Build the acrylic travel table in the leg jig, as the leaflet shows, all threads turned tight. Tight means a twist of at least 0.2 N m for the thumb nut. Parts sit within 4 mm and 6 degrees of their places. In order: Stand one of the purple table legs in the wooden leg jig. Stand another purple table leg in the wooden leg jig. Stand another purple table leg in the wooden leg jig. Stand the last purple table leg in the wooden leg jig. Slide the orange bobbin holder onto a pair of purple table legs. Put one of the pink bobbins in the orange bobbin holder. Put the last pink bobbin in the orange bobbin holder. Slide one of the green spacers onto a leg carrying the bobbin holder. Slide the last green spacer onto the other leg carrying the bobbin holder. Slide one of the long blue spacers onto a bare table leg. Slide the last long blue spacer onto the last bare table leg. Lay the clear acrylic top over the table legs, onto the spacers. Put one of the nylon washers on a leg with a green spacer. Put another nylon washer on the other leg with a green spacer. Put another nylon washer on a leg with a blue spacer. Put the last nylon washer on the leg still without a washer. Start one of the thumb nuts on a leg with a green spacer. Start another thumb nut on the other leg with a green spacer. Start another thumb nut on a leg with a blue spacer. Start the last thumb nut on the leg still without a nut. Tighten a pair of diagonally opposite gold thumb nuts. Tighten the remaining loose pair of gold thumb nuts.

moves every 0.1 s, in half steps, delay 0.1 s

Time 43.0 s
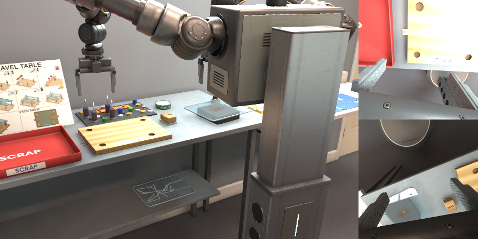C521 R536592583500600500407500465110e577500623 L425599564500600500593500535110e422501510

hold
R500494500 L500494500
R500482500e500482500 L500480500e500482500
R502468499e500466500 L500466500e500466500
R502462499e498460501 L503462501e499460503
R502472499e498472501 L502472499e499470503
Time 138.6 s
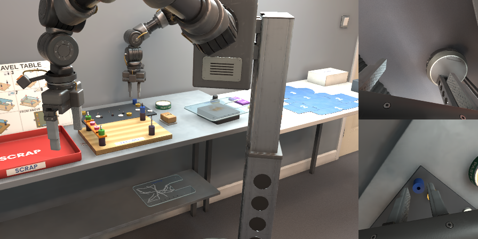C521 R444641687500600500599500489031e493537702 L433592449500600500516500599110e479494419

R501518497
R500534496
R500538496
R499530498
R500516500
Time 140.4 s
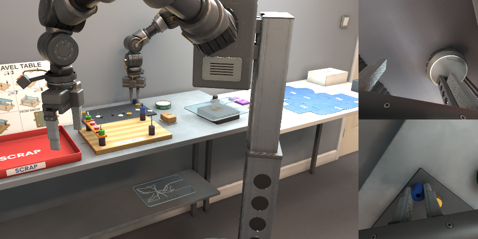C521 R444647686500600500599500489020e491541701 L433592449500600500516500599110e479494419

R512460456500492500500
R520464430499486498500
R524464408499482498500e485478491 Le498500501
R528464399500480500500e474478486
R528462396500480500500e468478480
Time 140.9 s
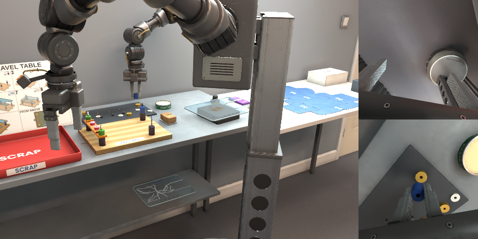C521 R449636671500600500600500499020e490534701 L433592449500600500516500599110e479494419

R528462396499482498500
R528462396499480498500
R528464399499480498500
R527464397500480500500
R528468396500480500500e436478437
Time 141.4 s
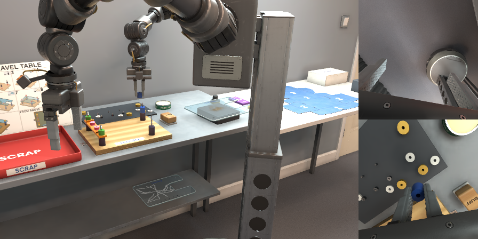C521 R455627647500600500599500515020e482530694 L433592449500600500516500599110e479494419

R529472393499480498500
R529482393499480498500
R530490391499480498500
R530498391500480500500
R531500390500480500500e433500384
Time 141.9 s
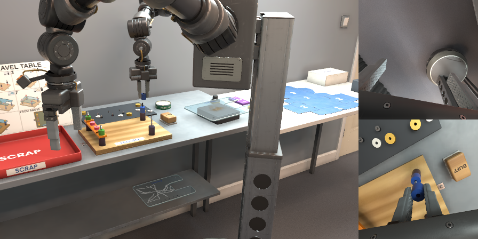C521 R464621618500600500594500533020e462527670 L433592449500600500516500599110e479494419

R531500390500480500500e438480371
R531500392499482498500e451476368
R530500395499482498500
R527500404500482500500
R518504429498486501500
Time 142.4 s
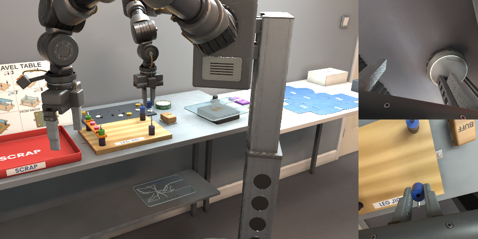C521 R471621593500600500588500547020e451524643 L433592448500600500516500599110e479494419

R511510457498492501500
R505508482
R502504496500498500500
hold
hold
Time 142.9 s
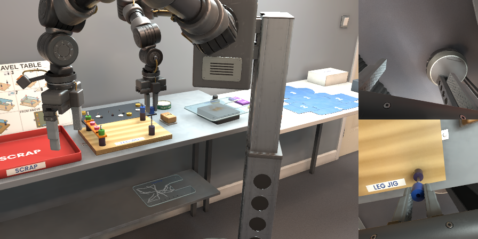C521 R474623583500600500585500553020e449526631 L433592449500600500516500599110e479494419

R500500500
R500504500
R500510500
R500514500
R501516502
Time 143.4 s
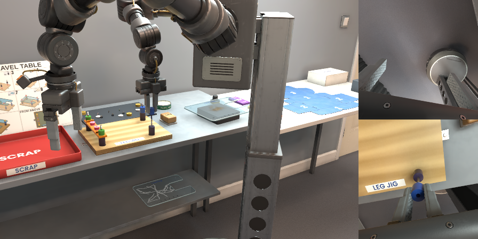C521 R474624583500600500585500553020e449527631 L433592448500600500516500599110e479494419

R501526502
R500544500
R500552500
R500552500
R500536500
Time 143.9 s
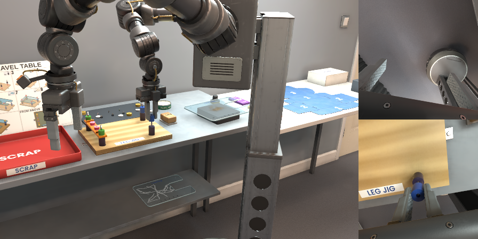C521 R474633583500600500585500553020e449538631 L433592448500600500516500599110e479494419

hold
hold
hold
R501502502500500500510
hold
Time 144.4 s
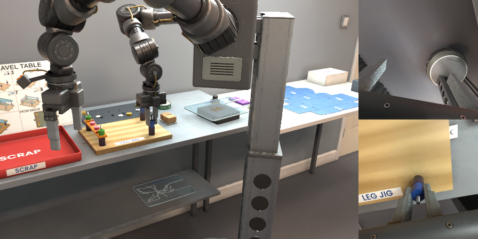C521 R474637583500600500585500553020e449540631 L433592448500600500516500599110e479494419

hold
hold
hold
hold
R500474500
R500446500e497446499 Le500500500
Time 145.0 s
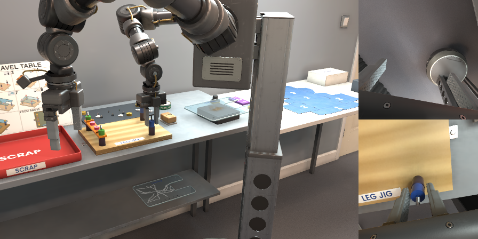C521 R474637583500600500585500553031e449540631 L433592448500600500516500599110e479494419

R499422503e499422503
R500416507500498500540e503420512
R498430523500494500540e509434525
R494456539503482501540e509452540
R488478560504458502540
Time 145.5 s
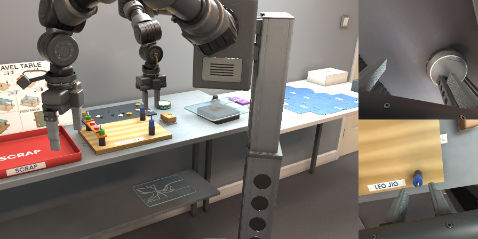C521 R473618587499600500582501558052e450522635 L433592448500600500516500599110e479494419

R483492577508434505500
R475498594508422509500
R469500603506420510500
R464500611505422511500
R466500617504422509500e570504645
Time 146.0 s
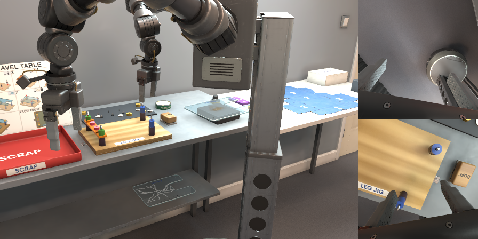C521 R466617610491600503531500595077e457521660 L433592448500600500516500599110e479494419

R473500622502424511500
R483500622500424512500
R503500619499424513500
R520500616499424513500
R536498608498424511500
